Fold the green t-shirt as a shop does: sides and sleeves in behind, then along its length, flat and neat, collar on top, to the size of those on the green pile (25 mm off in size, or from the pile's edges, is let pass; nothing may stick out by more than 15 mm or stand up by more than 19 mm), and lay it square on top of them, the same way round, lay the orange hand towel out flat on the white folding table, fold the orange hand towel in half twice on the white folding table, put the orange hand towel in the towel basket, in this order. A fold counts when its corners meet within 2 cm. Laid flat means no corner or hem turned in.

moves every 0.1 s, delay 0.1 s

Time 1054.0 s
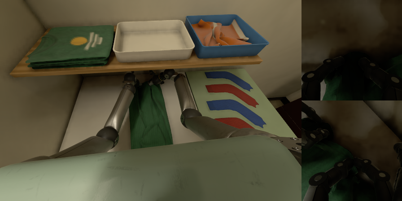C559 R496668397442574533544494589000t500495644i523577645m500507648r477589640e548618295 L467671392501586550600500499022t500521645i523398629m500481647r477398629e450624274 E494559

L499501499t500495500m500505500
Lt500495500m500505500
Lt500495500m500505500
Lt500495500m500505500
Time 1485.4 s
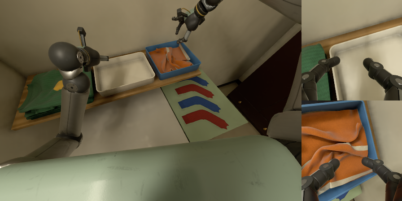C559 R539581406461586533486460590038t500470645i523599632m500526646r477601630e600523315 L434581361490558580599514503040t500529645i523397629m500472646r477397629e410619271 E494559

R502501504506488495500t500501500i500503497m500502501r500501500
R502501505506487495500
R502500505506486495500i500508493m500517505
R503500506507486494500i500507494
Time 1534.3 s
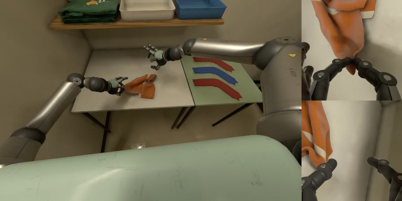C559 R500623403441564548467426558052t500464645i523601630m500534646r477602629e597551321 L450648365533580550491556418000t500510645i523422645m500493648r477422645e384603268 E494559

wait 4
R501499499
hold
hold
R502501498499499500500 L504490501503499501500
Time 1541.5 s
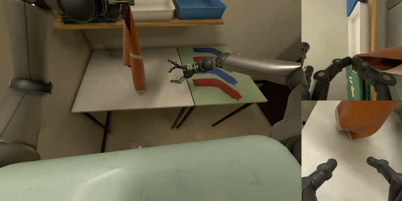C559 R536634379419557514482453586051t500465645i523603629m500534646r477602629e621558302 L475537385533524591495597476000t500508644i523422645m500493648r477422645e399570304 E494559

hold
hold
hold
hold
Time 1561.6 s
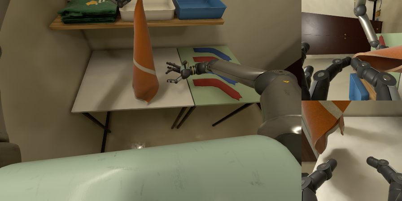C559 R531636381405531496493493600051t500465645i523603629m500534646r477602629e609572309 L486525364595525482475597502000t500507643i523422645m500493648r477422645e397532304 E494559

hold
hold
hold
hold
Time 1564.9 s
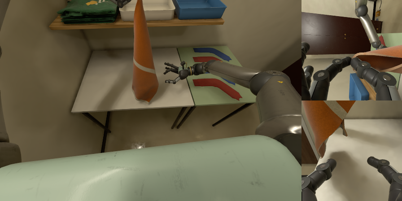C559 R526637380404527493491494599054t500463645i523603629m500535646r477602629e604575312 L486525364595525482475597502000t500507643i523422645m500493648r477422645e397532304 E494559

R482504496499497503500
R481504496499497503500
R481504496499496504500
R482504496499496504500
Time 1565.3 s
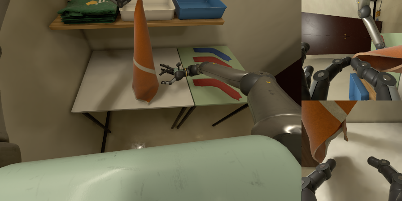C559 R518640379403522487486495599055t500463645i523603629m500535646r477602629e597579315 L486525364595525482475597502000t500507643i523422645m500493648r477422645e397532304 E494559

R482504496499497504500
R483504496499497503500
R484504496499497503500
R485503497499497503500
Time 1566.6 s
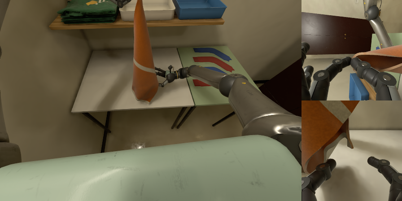C559 R507643377403514479479497598055t500463645i523603629m500535646r477602629e585584318 L486525364595525482475597502000t500507643i523422645m500493648r477422645e397532304 E494559

hold
hold
hold
hold
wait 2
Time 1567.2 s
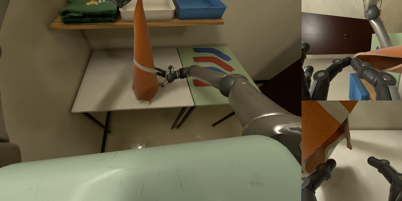C559 R507643377403514479479497598055t500463645i523603629m500535646r477602629e585584318 L486525364595525482475597502000t500507643i523422645m500493648r477422645e397532304 E494559

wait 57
R496499497
R492499497
R489499496
R488499495501500500500
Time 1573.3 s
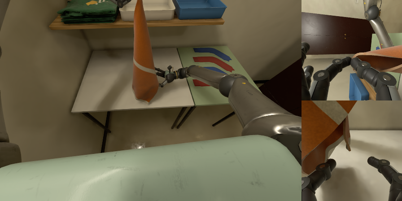C559 R504643377403514479479497598055t500463645i523603629m500535646r477602629e584585318 L486525364595525482475597502000t500507643i523422645m500493648r477422645e397532304 E494559

R488500495
R487500495
R486499495
R487499495
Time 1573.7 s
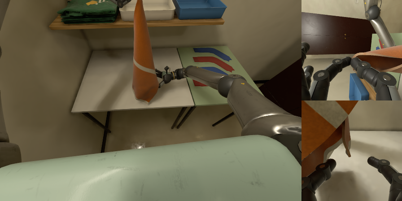C559 R500643376403514479478496598055t500463645i523603629m500535646r477602629e583585318 L486525364595525482475597502000t500507643i523422645m500493648r477422645e397532304 E494559

R488499495
R488499496
R489499496
R491499496500499500500
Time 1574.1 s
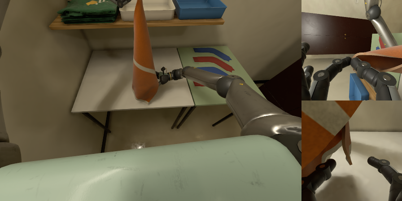C559 R493643374403514479478496598055t500463645i523603629m500535646r477602629e582586318 L486525364595525482475597502000t500507643i523422645m500493648r477422645e397532304 E494559

R495499497
hold
hold
hold
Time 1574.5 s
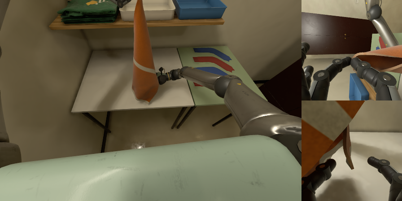C559 R492644374403514478477496597055t500463645i523603629m500535646r477602629e581586318 L486525364595525482475597502000t500507643i523422645m500493648r477422645e397532304 E494559

hold
hold
R501499498
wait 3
R500497499t500503500m500498500
R500494499t500506500m500494500
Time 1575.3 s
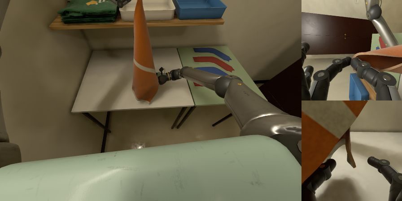C559 R492644373403514478478496597055t500463645i523603629m500535646r477602629e581586318 L486525364595525482475597502000t500507643i523422645m500493648r477422645e397532304 E494559

R501493498t500510500m500491500
R501494498t500512500m500489500
R500494498t500503499i500500501m500496499
R500494498t500514496i500498502m500480494r500498502
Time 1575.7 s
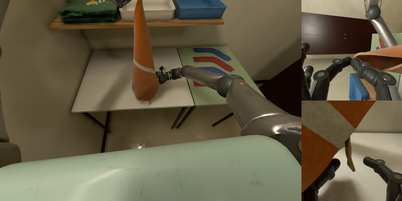C559 R492641373403514478478496597035t500473645i523603629m500526646r477602629e583585318 L486525364595525482475597502000t500507643i523422645m500493648r477422645e397532304 E494559

Rt500502500i500500501m500499500r500500499
Rt500503501m500498502
Rt500507499i500499501m500492499r500500499
Rt500519493i500494505m500473488r500499501
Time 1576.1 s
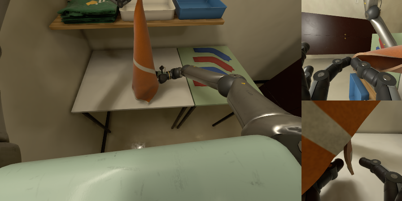C559 R492640373403514478478496597027t500477644i523602629m500521646r477599632e583585318 L486525364595525482475597502000t500507643i523422645m500493648r477422645e397532304 E494559

Rt500500501i500500499m500500501r500504497
Rt500495502i500502498m500510504
Rt500490503i500504497m500517506
Rt500494501m500509502r500503497
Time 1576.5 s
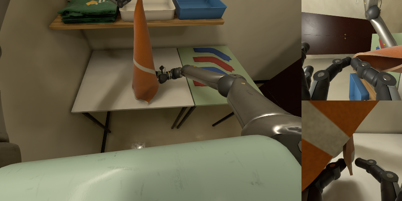C559 R492640373403514478478496597021t500480644i523603629m500518646r477600631e583585318 L486525364595525482475597502000t500507643i523422645m500493648r477422645e397532304 E494559

Rt500498501m500503501
Rr500503497
hold
Rm500499500
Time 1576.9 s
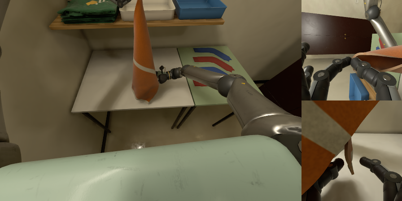C559 R492640373403514478478496597027t500477645i523603629m500522647r477600632e583585318 L486525364595525482475597502000t500507643i523422645m500493648r477422645e397532304 E494559

hold
hold
hold
hold
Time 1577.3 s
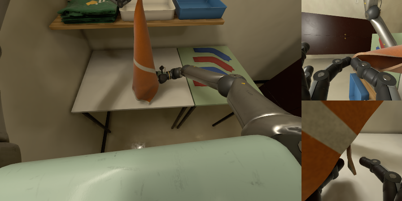C559 R492640373403514478478496597026t500477645i523603629m500521647r477600631e583585318 L486525364595525482475597502000t500507643i523422645m500493648r477422645e397532304 E494559

hold
hold
hold
hold
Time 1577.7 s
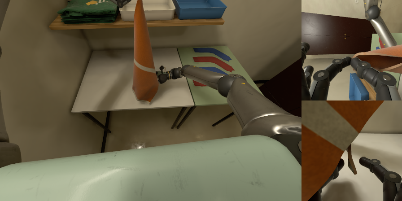C559 R492640373403514478478496597026t500477645i523603629m500521647r477600631e583585318 L486525364595525482475597502000t500507643i523422645m500493648r477422645e397532304 E494559

hold
hold
hold
hold
hold
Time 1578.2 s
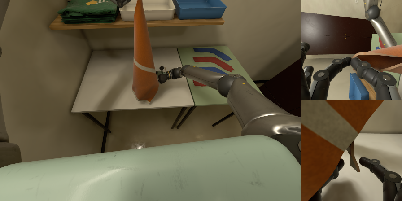C559 R492640373403514478478496597026t500477645i523603629m500521647r477600631e583585318 L486525364595525482475597502000t500507643i523422645m500493648r477422645e397532304 E494559

hold
hold
hold
hold
hold
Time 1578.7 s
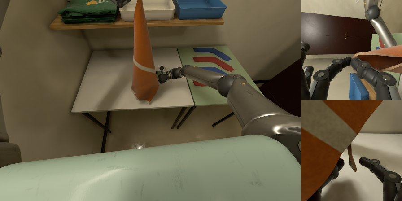C559 R492640373403514478478496597026t500477645i523603629m500521647r477600631e583585318 L486525364595525482475597502000t500507643i523422645m500493648r477422645e397532304 E494559

hold
hold
hold
hold
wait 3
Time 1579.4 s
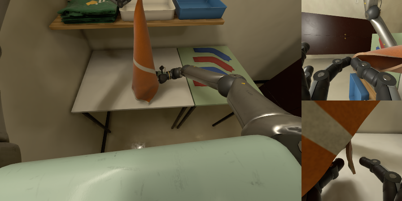C559 R492640373403514478478496597026t500477645i523603629m500521647r477600631e583585318 L486525364595525482475597502000t500507643i523422645m500493648r477422645e397532304 E494559

R501500499t500504500m500496500r500502498
R502501499t500506500m500494500
Rm500494500
Rt500506500m500494500
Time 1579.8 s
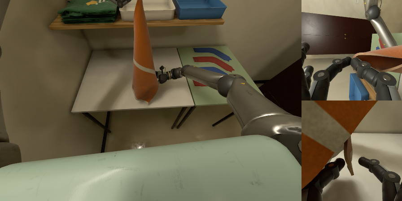C559 R493641373403514478478496597019t500481645i523603629m500517647r477600632e583585318 L486525364595525482475597502000t500507643i523422645m500493648r477422645e397532304 E494559

Rt500506500m500494500
Rt500506500m500494500
Rt500506500m500494500
Rt500506499m500493499
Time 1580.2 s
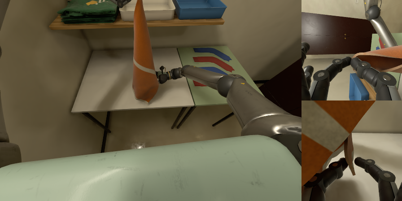C559 R493641373403514478478496597006t500487645i523603629m500511647r477599632e583585318 L486525364595525482475597502000t500507643i523422645m500493648r477422645e397532304 E494559

Rt500506499m500493499
Rt500506499m500493499
Rt500502499m500497499
Rt500515493i500498502m500479489r500502499
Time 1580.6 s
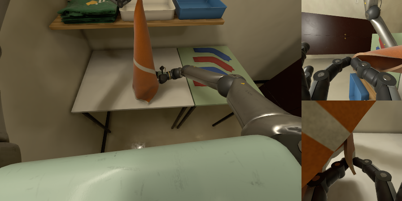C559 R493641373403514478478496597001t500489646i523603629m500508648r477599632e583585318 L486525364595525482475597502000t500507643i523422645m500493648r477422645e397532304 E494559

Rt500527485i500495504m500462474r500499501
Rt500534477i500492506m500453460r500495504
Ri500493506m500454462r500494505
Rt500532478i500494505r500493505
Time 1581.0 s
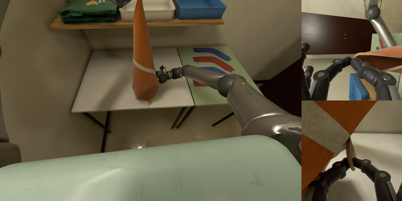C559 R493641373403514478477497597000t500492645i523597634m500506647r477598634e583585318 L486525364595525482475597502000t500507643i523422645m500493648r477422645e397532304 E494559

Ri500493505m500453460r500494505
Rt500530480r500495504
Rr500494504
Ri500495503r500496502
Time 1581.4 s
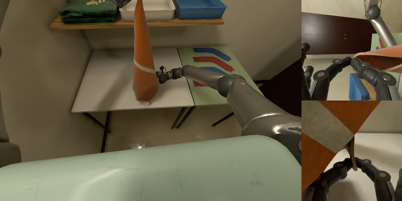C559 R493641373403514478478496597000t500494643i523589639m500507648r477591639e583585318 L486525364595525482475597502000t500507643i523422645m500493648r477422645e397532304 E494559

Ri500494503r500499501
Ri500494503
Ri500495502
Ri500495502
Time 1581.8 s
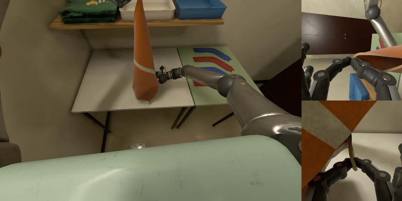C559 R493641373403514478478496597000t500494643i523583643m500507648r477586642e583585318 L486525364595525482475597502000t500507643i523422645m500493648r477422645e397532304 E494559

Ri500495502
hold
hold
hold
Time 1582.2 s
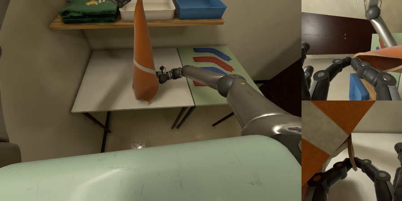C559 R493641373403514478478496597000t500494643i523578645m500507648r477587641e583585318 L486525364595525482475597502000t500507643i523422645m500493648r477422645e397532304 E494559

hold
hold
hold
hold
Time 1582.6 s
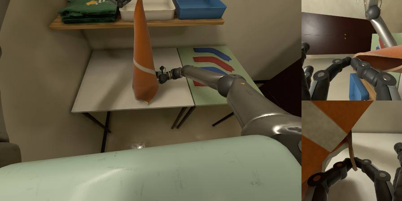C559 R493641373403514478478496597000t500494643i523578645m500507648r477588641e583585318 L486525364595525482475597502000t500507643i523422645m500493648r477422645e397532304 E494559

hold
hold
hold
hold
hold
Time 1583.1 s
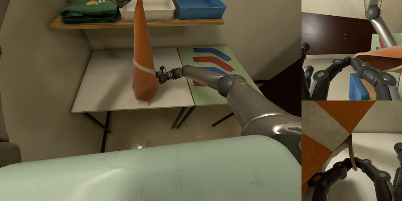C559 R493641373403514478478496597000t500494643i523578645m500507648r477588641e583585318 L486525364595525482475597502000t500507643i523422645m500493648r477422645e397532304 E494559

hold
hold
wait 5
B501498500
B507490499
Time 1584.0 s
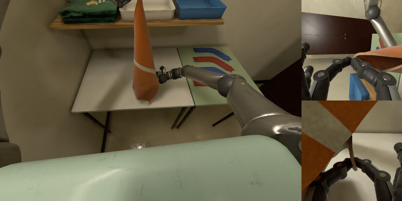C559 R493641373403514478478496597000t500494643i523578645m500507648r477588641e583585318 L486525364595525482475597502000t500507643i523422645m500493648r477422645e397532304 E494559

B517478498
B526468498
B530462497
B529462496
